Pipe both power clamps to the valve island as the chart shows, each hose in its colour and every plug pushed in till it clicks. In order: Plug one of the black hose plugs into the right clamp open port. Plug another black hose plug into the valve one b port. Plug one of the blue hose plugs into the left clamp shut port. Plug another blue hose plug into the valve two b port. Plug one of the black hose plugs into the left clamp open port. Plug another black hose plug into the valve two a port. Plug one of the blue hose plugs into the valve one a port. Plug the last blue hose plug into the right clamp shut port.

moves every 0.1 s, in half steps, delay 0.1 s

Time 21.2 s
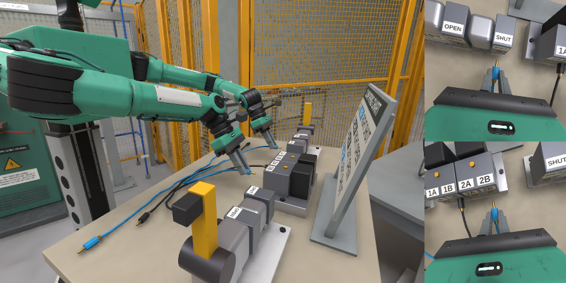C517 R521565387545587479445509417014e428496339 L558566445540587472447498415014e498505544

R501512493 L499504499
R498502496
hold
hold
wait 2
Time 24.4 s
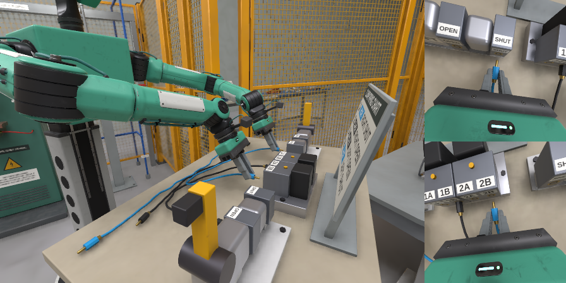C517 R525568386545587480446509417014e429498341 L560568443540587472446497416014e498506542

R514498491 L511496488
R511498491 L511496491
R511498491 L511496491
R514496488 L514496488
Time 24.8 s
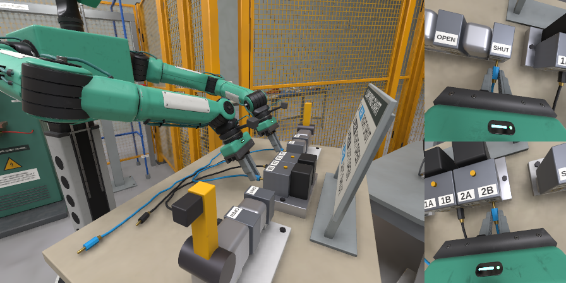C517 R528568384545587480445509417014e430498342 L563568441540587472447497415014e499507539

R519498485 L518498487
R524498484 L524498484
R522498483 L524498484
R521498484 L522498483
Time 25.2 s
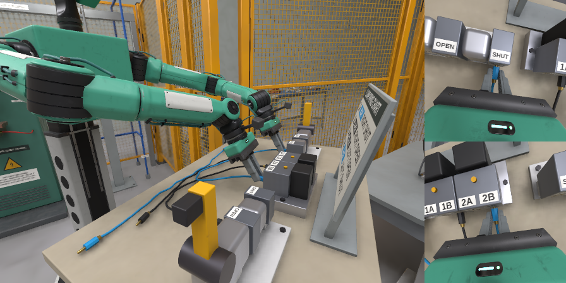C517 R530568383544588480445509417014e431499344 L566568439539588473447497415014e500507535

hold
hold
L513498490
R503498497 L504498496
R496498502 L496498502
